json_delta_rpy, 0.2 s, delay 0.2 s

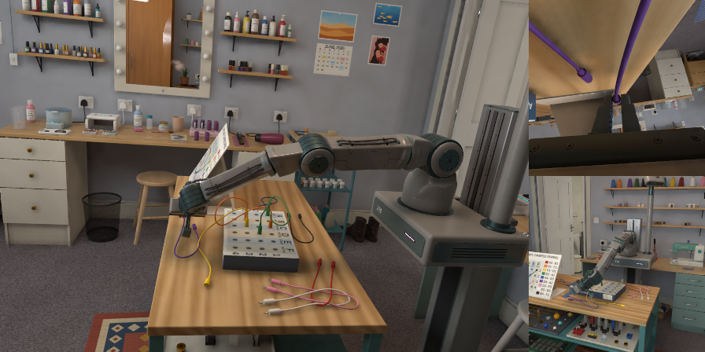R 777 -197 850, 12 -81 -57, 99 9 8, 11. Base. Camera 774 1093 1393, -18 -94 -29, -98 16 9

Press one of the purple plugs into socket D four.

{"arm": {"position": {"x": -8.8, "y": 6.3, "z": 51.4}, "rotation": {"roll": 2.5, "pitch": -9.1, "yaw": -5.9}, "grip": 0.00}}
